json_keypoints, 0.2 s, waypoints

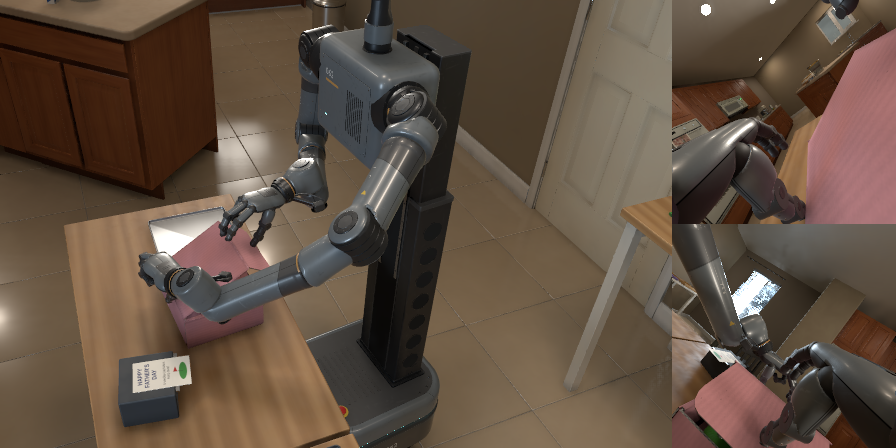R 417 50 189, 62 12 -78, 76 15 63, 76, tips 17 0 124, 28 93 125, 6 93 124, -13 40 67. L 613 29 112, 14 -47 -87, -21 85 -48, 72, tips 16 -2 124, 28 -91 125, 6 -91 125, -13 -40 67. Base. Camera 850 1164 1129, -42 -68 -60, -87 49 5
{"right": {"points": [342.9, 35.4, 282.4, 380.7, 43.1, 159.0, 453.9, 57.1, 219.8], "thumb": [16.8, 0.2, 123.7], "index": [27.8, 92.8, 124.7], "middle": [5.6, 93.0, 124.4], "ring": [-13.1, 40.2, 66.5]}, "left": {"points": [596.7, 84.7, 216.5, 603.5, 68.0, 89.2, 622.7, -10.3, 133.9], "thumb": [16.3, -2.3, 123.7], "index": [27.6, -91.0, 124.7], "middle": [5.6, -91.2, 124.7], "ring": [-13.1, -40.3, 66.7]}, "base": [0.0, 0.0, 0.000]}

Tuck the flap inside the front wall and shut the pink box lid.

{"right": {"points": [344.7, 35.3, 272.2, 382.3, 43.0, 148.7, 455.7, 57.2, 209.5], "thumb": [16.6, 0.0, 123.6], "index": [28.2, 92.4, 124.5], "middle": [5.6, 92.9, 124.3], "ring": [-13.0, 40.6, 66.4]}, "left": {"points": [597.0, 84.6, 216.3, 603.8, 67.9, 89.1, 622.9, -10.3, 133.7], "thumb": [16.5, -2.4, 123.8], "index": [28.1, -90.9, 124.7], "middle": [5.6, -91.1, 124.7], "ring": [-13.2, -40.3, 66.8]}, "base": [-0.1, 0.0, 0.000]}
